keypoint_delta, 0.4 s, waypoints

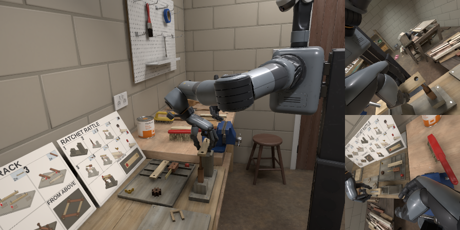R 223 328 1123, 12 29 -95, -67 73 14, 23, tips 17 27 123, 25 67 125, 6 67 124, -14 67 121. L 107 389 861, 7 100 -4, -95 8 31, 26, tips 16 -25 123, 25 -67 125, 6 -67 124, -13 -42 56. Base. Camera 538, -1 28 96, 100 5 0

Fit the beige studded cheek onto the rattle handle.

R501499500497504501502497500t500501500i500500500m500500500r500501500 L498501497511499501483502509t504469489i499517495m500515494r500500500 B500500500
